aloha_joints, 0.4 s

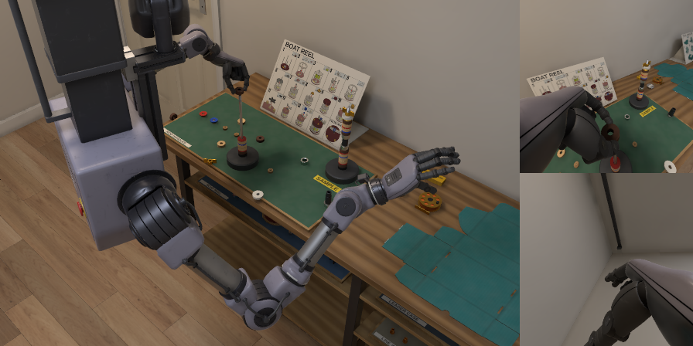R joints 26 14 111 138 30 -136, 684 -318 495, 92 -36 -18, 16 -9 98, 96, tips 15 -12 123, 26 105 124, 5 106 125, -16 106 122, -40 102 103. L joints 16 63 99 79 -71 26, 525 475 320, -2 -49 -87, -99 -12 8, 14, tips 15 -25 125, 22 -65 125, 5 -44 65, -12 -43 57, -28 -39 52. Torso joints 491. Base. Camera -125 -1034 1369, 33 68 -66, 90 -44 -1
[0.286, 1.094, 1.731, 1.384, -1.242, 0.462, 0.15, 0.015, -0.025, 0.125, 0.022, -0.065, 0.125, 0.005, -0.044, 0.065, -0.012, -0.043, 0.057, -0.028, -0.039, 0.052, 0.451, 0.250, 1.929, 2.407, 0.527, -2.369, 1.00, 0.015, -0.012, 0.123, 0.026, 0.105, 0.124, 0.005, 0.106, 0.125, -0.016, 0.106, 0.122, -0.040, 0.102, 0.103, 0.491, 0.000, 0.000, 0.000]

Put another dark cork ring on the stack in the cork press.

[0.277, 1.081, 1.744, 1.370, -1.244, 0.475, 0.00, 0.017, -0.033, 0.123, 0.021, -0.059, 0.124, 0.005, -0.044, 0.065, -0.012, -0.043, 0.057, -0.028, -0.039, 0.052, 0.451, 0.250, 1.929, 2.407, 0.527, -2.369, 1.00, 0.015, -0.012, 0.123, 0.026, 0.105, 0.124, 0.005, 0.106, 0.125, -0.016, 0.106, 0.122, -0.040, 0.102, 0.103, 0.491, 0.000, 0.000, 0.000]
